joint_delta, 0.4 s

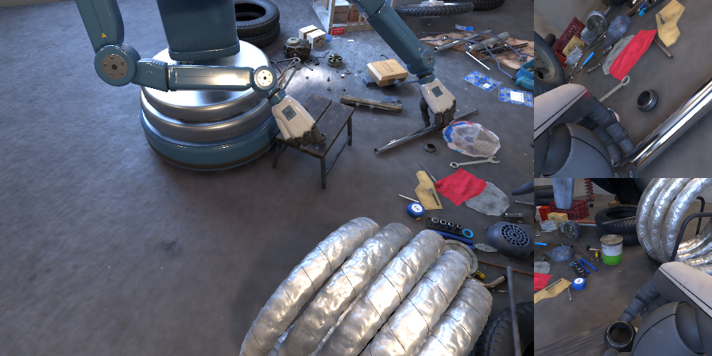R joints 23 2 -90 84 -18 -50 107, 381 364 212, -8 56 -83, 99 17 1, 21, tips 23 38 176, 22 97 177, 9 64 89, -15 61 79, -31 60 72. L joints -16 38 25 30 -58 28 72, 215 924 37, 0 22 -98, -96 -27 -6, 13, tips 21 -51 174, 29 -85 178, 6 -84 177, -18 -84 173, -39 -83 155. Torso joints 24. Camera 1190 78 1002, -64 8 -77, 15 99 -3

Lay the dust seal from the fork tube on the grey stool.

R498502500506494495499502t500499500i500501500m500500500r500500500l501500500 L473494503537505483513528t501517502i500486500m500488500r500486500l501485500 T499
